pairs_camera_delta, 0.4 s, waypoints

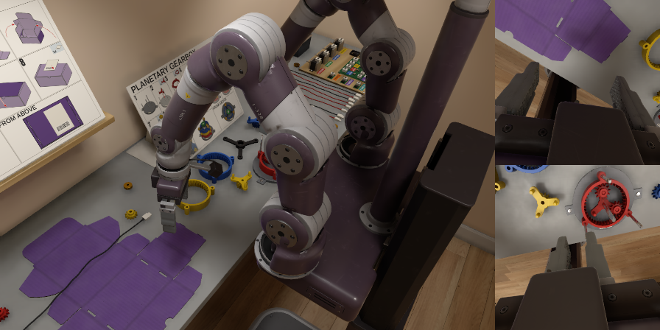R 57 -109 1242, -6 74 67, 59 -52 62, 23. L -164 103 985, -8 73 68, 14 -66 74, 94. Base. Camera 948, 7 -74 -67

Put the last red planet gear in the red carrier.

R: position x=+0 y=+0 z=+0 | L: position x=+0 y=+0 z=+0 rotation rx=-0.1 ry=+0.0 rz=+0.0 | base forward=+14 left=+120 turn_left=+0.1
